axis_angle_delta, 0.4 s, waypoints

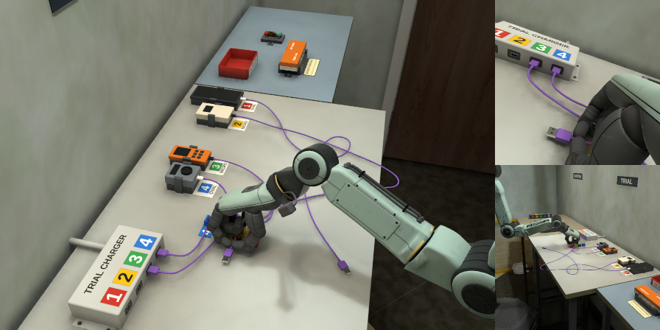R 595 182 854, -5 29 -95, 93 35 6, 0, tips 22 45 128, 25 63 130, 8 54 78, -13 51 70. Base. Camera 84 643 1620, 56 -55 -62, -70 -71 1

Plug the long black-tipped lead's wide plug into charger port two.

position: -2.9 7.5 0.8; rotation: 0.24 0.05 -0.97 24.3; gripper: 0.1; thumb: 0.1 0.3 -0.1; index: 0.1 -0.3 -0.2; middle: 0.0 0.0 0.1; ring: 0.0 0.0 0.1
base: 0.0 0.0 0.0
